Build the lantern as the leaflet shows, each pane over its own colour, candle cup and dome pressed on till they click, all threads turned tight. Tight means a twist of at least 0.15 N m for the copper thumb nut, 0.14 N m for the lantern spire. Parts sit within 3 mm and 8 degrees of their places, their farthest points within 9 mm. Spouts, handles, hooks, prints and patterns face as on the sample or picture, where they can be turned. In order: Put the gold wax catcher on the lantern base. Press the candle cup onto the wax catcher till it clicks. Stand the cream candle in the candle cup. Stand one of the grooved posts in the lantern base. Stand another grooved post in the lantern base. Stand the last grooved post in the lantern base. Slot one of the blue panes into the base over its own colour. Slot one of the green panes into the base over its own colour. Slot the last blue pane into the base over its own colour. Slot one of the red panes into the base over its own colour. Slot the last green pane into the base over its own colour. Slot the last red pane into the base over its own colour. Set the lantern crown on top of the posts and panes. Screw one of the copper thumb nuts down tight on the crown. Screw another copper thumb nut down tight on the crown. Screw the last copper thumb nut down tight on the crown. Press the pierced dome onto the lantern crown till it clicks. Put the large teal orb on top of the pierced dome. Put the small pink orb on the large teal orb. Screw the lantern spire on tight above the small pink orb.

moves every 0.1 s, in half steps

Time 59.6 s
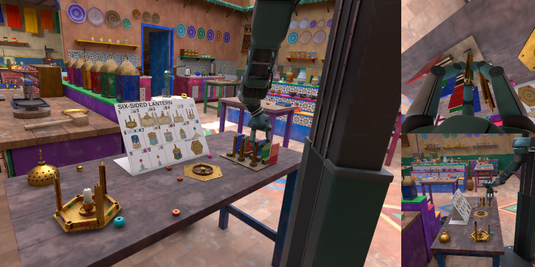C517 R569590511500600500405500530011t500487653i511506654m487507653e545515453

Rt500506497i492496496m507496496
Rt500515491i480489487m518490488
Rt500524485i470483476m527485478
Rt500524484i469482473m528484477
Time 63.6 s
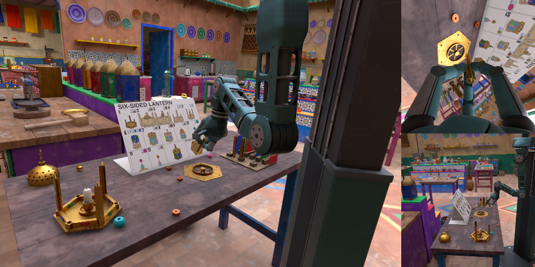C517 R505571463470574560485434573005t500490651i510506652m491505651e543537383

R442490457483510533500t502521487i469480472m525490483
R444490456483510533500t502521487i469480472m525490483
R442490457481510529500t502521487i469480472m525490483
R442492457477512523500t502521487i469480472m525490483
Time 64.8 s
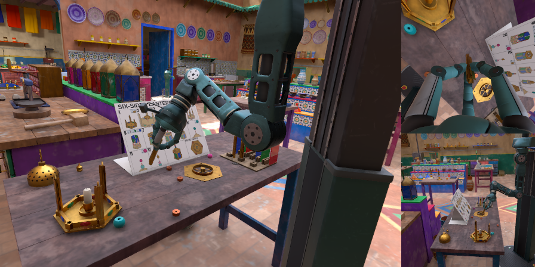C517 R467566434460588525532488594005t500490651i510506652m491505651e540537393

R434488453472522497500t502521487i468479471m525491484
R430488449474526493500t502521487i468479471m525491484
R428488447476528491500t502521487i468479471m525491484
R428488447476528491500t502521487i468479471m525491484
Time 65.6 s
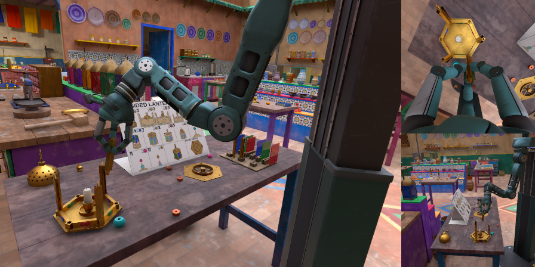C517 R436561411479598505567511574005t500490651i510506652m491505651e519535402

R419486440490534490500t502521487i468479470m524492484
R419488438490536490500t502521487i468479470m524492484
R427496445490536490500t502521487i468479470m524492485
R438510455489534488500t502520487i468479470m524492485
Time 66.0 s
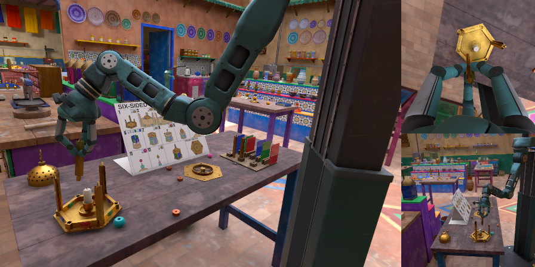C517 R422560400487599503583509556005t500490651i510506652m491505651e504530400

R455538468491534488500t502520487i468479470m524492485
R469564477495534488500t502520488i468479470m524492485
R485580489500534490500t502521488i468479470m524492485
R496582496500530492500t502521488i468479470m524492486
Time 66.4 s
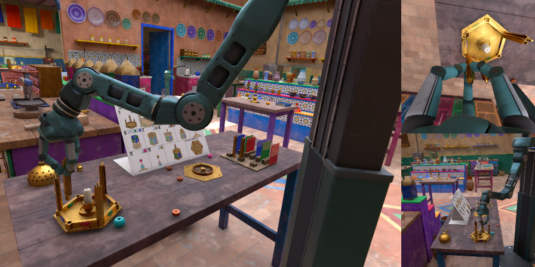C517 R414574394498600501595502530005t500490651i510506652m490505651e498527397

R502564502500520494500t502521488i468479470m524493486
R502540502500512496500t502521487i468479470m524493485
R500518502t502521487i468479470m524493485
Rt502521487i468479470m524493485
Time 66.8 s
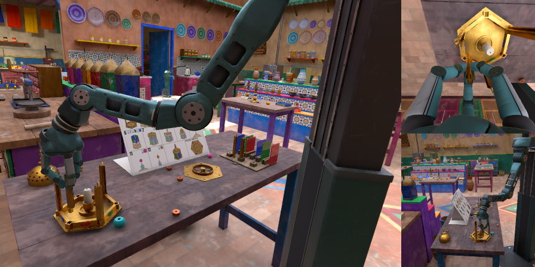C517 R414582395500600501597499523005t500490651i510506652m490506651e497527396

Rt502521487i468479469m524493485
Rt502521487i468479469m524493485
R502500498t502521487i468479469m524493485
R504502492t502521487i468479469m524493485
R505504484502502500500t502521487i468479469m524493485
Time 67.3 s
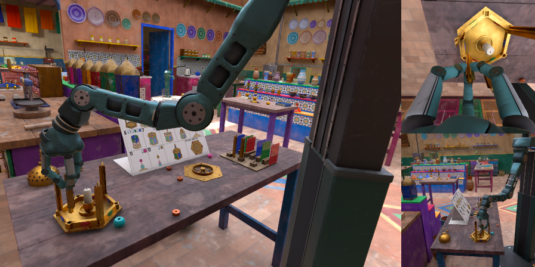C517 R415582394500600501597499523005t500490651i510506652m490506651e498527396

R507508476504502500500t502521487i468479469m524493485
R509510472504502500500t502521487i468478469m523493485
R507510478t502521487i468478469m523493486
R503510488t502521487i468478469m523494486
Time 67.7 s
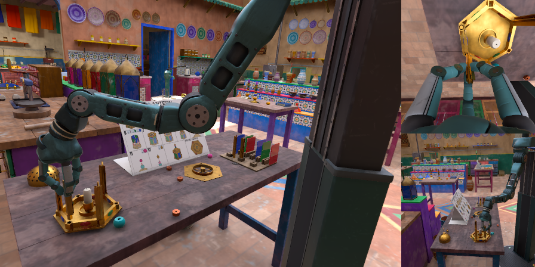C517 R416584389500600504598499522005t500490651i510506652m490506651e499528394

R502512494t502521487i468478469m523494486
R502512498t502521487i468478469m523494486
R502512500t502521487i468478469m523494486
R500510500t502521487i468478469m523494486
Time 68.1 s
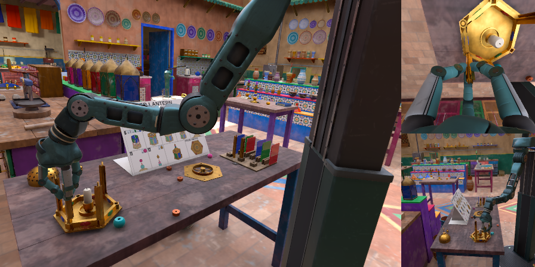C517 R416586388500600503598499522005t500490651i510506652m490506651e499528393

R502510500t502520487i468478469m523494486
Rt503520487i468478469m523494487
Rt503520487i468478469m523494487
Rt503520488i468478469m523494487
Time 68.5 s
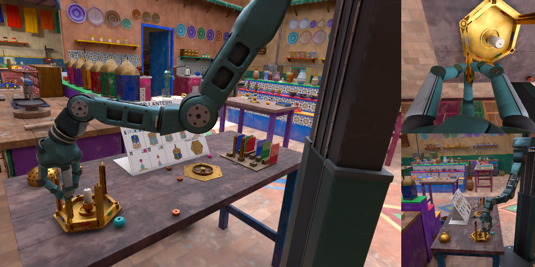C517 R416586388500600504598499522005t500490651i510506652m491505651e499528393

Rt503520488i468478469m522495487
R504502500t503520488i468478469m522495487
R502494502t503520488i468478469m522495487
R498488508t503520488i468478469m523495487
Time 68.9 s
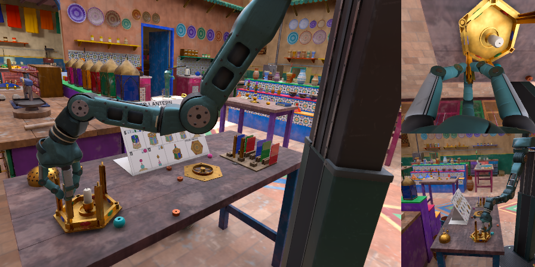C517 R417585388500600503598499522005t500490651i510506652m490506651e499528393

R497482514t503520488i468478469m523495487
R495484520t503520488i468478469m523495487
R495486524t503520488i468478469m522495488
R495490524t503520488i468478469m522495488
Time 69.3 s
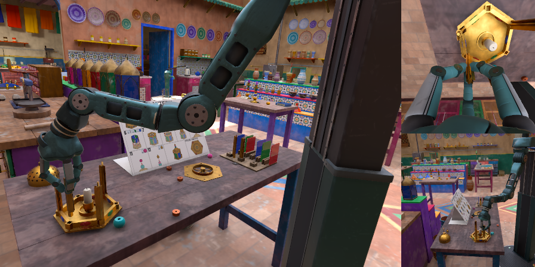C517 R416583392501600503598499522005t500490651i510506652m490506651e498528395

R495492518t503520488i468478469m522495488
Rt503520488i468478469m522495488
Rt503520488i468478469m522495488
R500498500t503520488i468478469m522495488
Rt503520488i468478469m522495488
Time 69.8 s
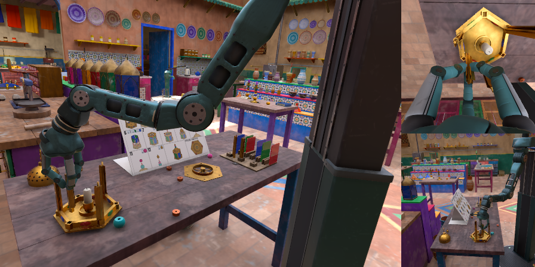C517 R415581395500600503598499522005t500489651i510506652m490506651e498527396

R500500500t503520488i468478469m522495488
R502502492t503520488i468478469m522495488
R505506482t503520488i468478469m522495488
R507508476t503520488i468478469m522496488
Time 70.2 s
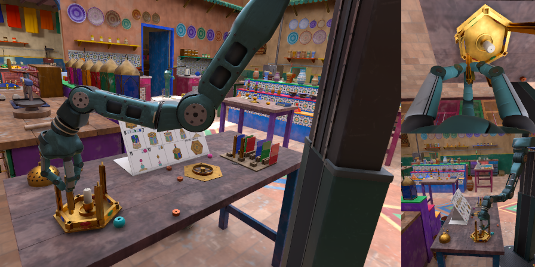C517 R416582392501600503598499522005t500489651i510506652m490506651e498527395

R507510472t503520488i468478469m522496488
R505510478t503520488i468478469m522496488
R503510488500502498500t503520488i468478468m522496488
R502512496t503520488i468478468m522496488
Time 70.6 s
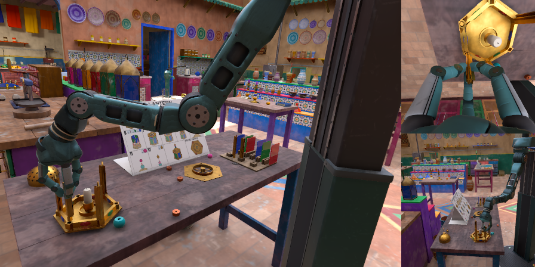C517 R416585388501600503598498521005t500489651i510506652m490506651e499528393

R500512500498500500500t503520488i468478468m522496488
R500512500t503520488i468478468m522496488
R500510500t503520488i468478468m522496488
Rt503520488i468478468m522496488
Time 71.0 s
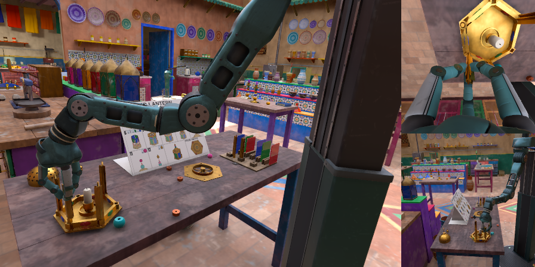C517 R416586388500600503598499521005t500490651i510506652m490506651e499528393

Rt503520488i468478468m522496488
Rt503520488i468478468m522496488
Rt503520488i468478468m522496488
Rt503520488i468477469m522497489
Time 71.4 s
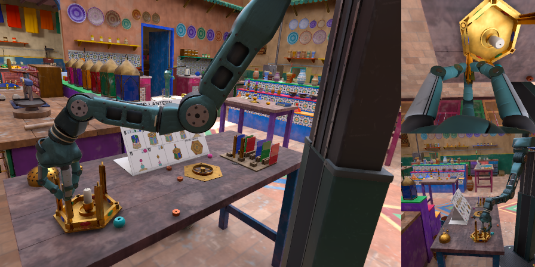C517 R416586388500600503598499521005t500490651i510506652m490506651e499528393

R504502500t503520488i468477469m522497489
R504494500t503520488i468477469m522497489
R500494500t503520488i468477468m522497488
R496496500t503520488i468477468m522497488
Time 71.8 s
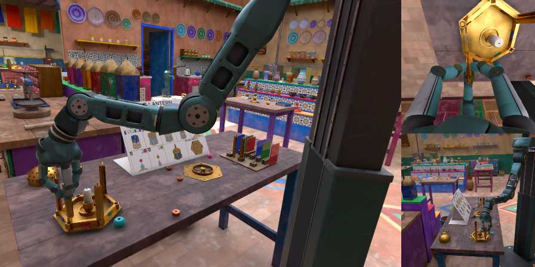C517 R416585388501600503598498521005t500489651i510506652m490506651e499528393

R498502500t503520488i468477468m522497488
R498506500t503520488i468477468m522497488
R500508500t503520488i468477468m522497488
R500510500t503520488i468477468m522497488
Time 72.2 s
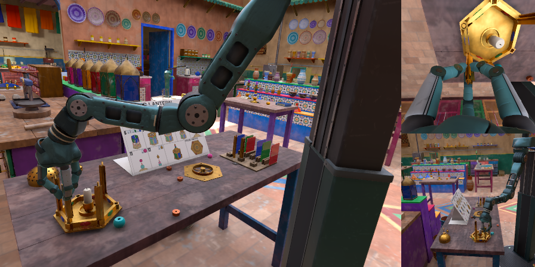C517 R416586388501600503598499521005t500489651i510506652m490506651e498527393

Rt503520488i468477468m522497488
Rt503520488i468477469m522497489
Rt503520488i468477469m522497489
Rt503520488i468477469m522497489
Rt503520488i468477469m522497489
R504504500t503520488i468477469m522497489
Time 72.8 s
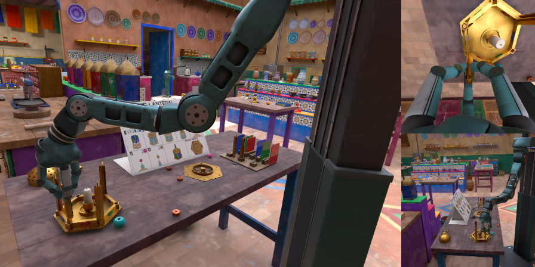C517 R416586388500600503598499521005t500489651i510506652m490506651e498527393

R504500500t503520488i468477468m522497488
R502496500498500502500t503520488i468477468m522497488
R502494502496500504500t503520488i468477468m522497488
R504494502496500504500t503520488i468477468m522498488
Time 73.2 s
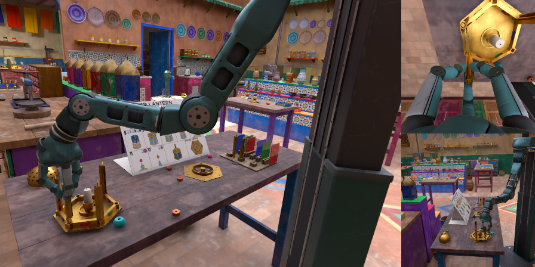C517 R416585389499600501598501521005t500489651i510506652m490506651e500528394

R504498500496500504500t503520488i468477468m522498488
R502498500t503520488i468477468m522498488
Rt503520488i468477468m522498488
Rt503520488i468477468m522498488
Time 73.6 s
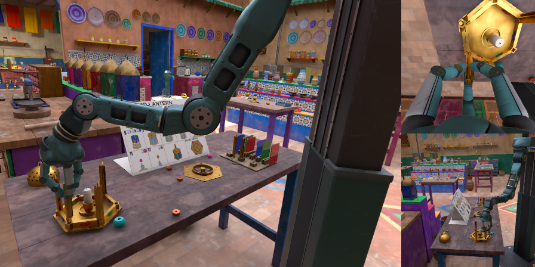C517 R417585388497600500598503521005t500489651i510506652m490506651e501529394

Rt503520488i469477468m522498489
Rt503520488i469477468m522498489
Rt503520488i469477468m522498489
R500500500t503520488i469477468m522498489
R498502500t503520488i469477468m522498489
R498502500t503520488i469477468m522498489
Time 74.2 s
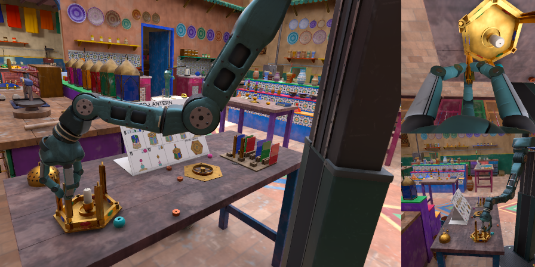C517 R416585388498600500598502521006t500489651i510506652m490506651e501529394

R498502500t503520488i469477468m522498489
Rt503520488i469477468m522498489
R502500498t503520488i469477468m522498489
R502500498t503520488i469477468m522498489
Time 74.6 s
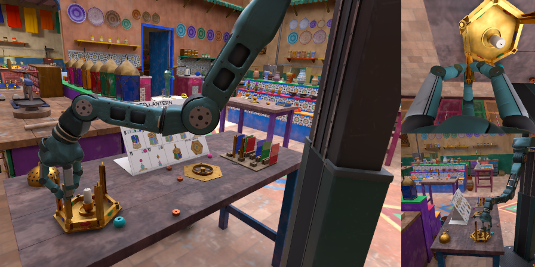C517 R416586388498600500598502521006t500489651i510506652m490506651e501529394

R502502500t503520488i469476468m522499489
Rt503520488i469476468m522499489
R502502502t503520488i469476468m522499489
R500502502t503520488i469476468m522499489
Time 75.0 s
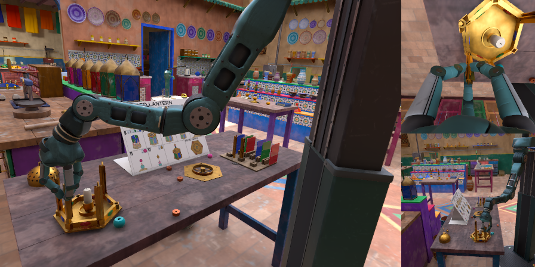C517 R417586388497600500598503521006t500489651i510506652m490506651e501529394

Rt503520488i469476468m522499489
R496500500t503520488i469476468m522499489
R498502498t503520488i469476468m522499489
Rt503520488i469476468m522499489
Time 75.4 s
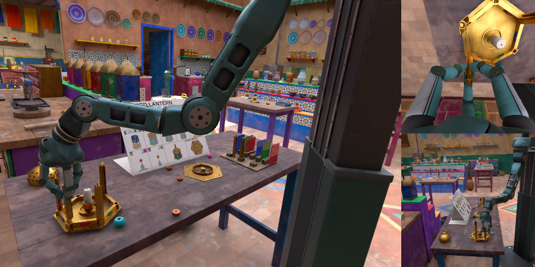C517 R416586388497600500598503521006t500489651i510506652m490506651e501529394

R502506500t503520488i469476468m522499489
Rt503520488i469476468m522499489
R502506500t503520488i469476468m522499489
Rt503520488i469476468m522499489
Rt503520488i469476468m522499489
Rt503520488i469476468m522499489
R502510500t503520488i469476468m522499489
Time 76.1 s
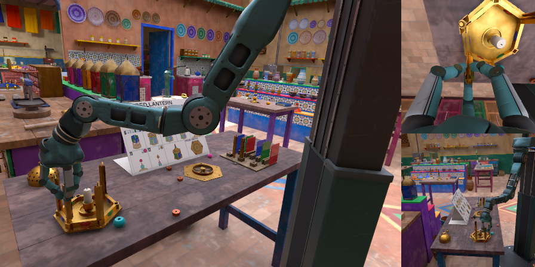C517 R416586388497600500598503521005t500489651i510506652m490506651e501529394

R502514500t503520488i469476468m522499489
R502520500t503520488i469476468m522500489
R502524500t503520488i469476468m522500489
R502526500t503520488i469476468m522500489
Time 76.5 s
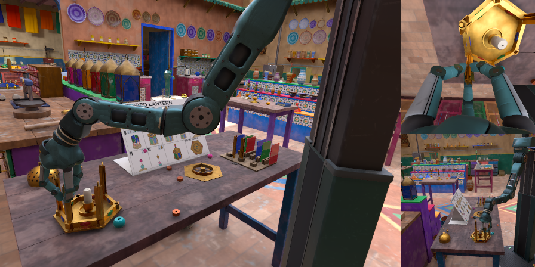C517 R416588388496600500598503521005t500489651i510506651m490506651e501529394

R504530500t503520488i469476469m522500490
R504530500t503520488i469476469m522500490
R506528500t500523486i470483477m527485479
hold
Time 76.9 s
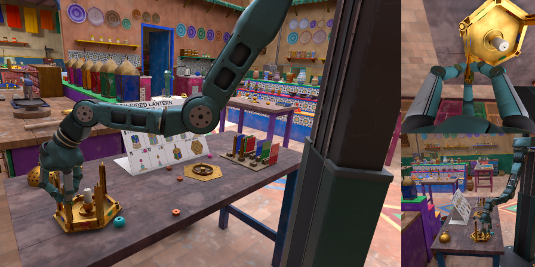C517 R415589389496600500598504521005t500490651i510506651m491505650e500528394

hold
hold
R508526498t500527481i465480469m531482473
R506528498i464479467m532482471
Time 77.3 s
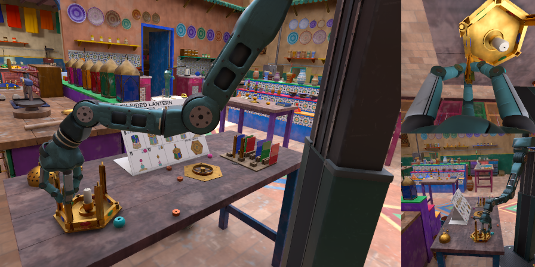C517 R415589389496600500598504521005t500490651i510506651m491505650e500528394

R506530500t500528480
R506530500i463479467
hold
hold
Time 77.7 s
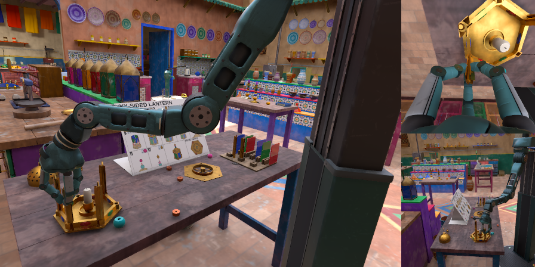C517 R416590389496600500598504521004t500491650i510506651m491505649e500528394

R506520498
R506512498
R506504500
R504500500
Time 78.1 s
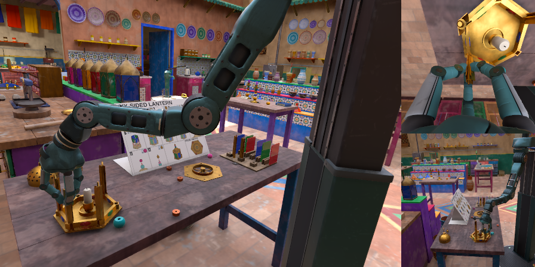C517 R416590388497600500598503521004t500491650i510506652m491505649e501529394

R502498500
hold
hold
Rt500515492i479488486m518490488
Rt500499500i499500500m501500500
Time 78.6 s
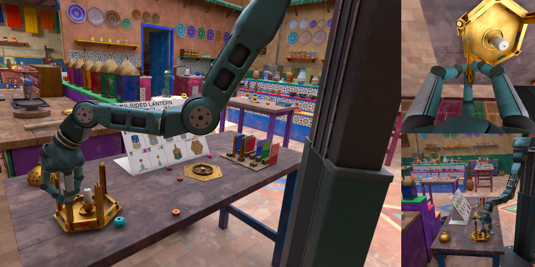C517 R416590388497600500598502521005t500490651i511506652m491505650e501529394

Ri501500500m499500500
R500500500t500499499m499500499
Rt500499499i501500499m499500499
Rt500498499i501501499m499501499
Rt500491501i508505500m492505501
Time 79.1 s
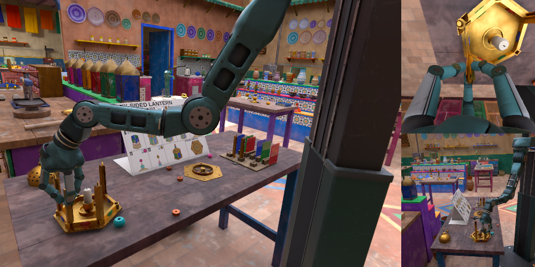C517 R416589388498600500598502521011t500487651i513508652m489507650e501529394

Rt500490501i509505500m491505502
Ri507504500
Rt500497501i502501500m497502501
hold
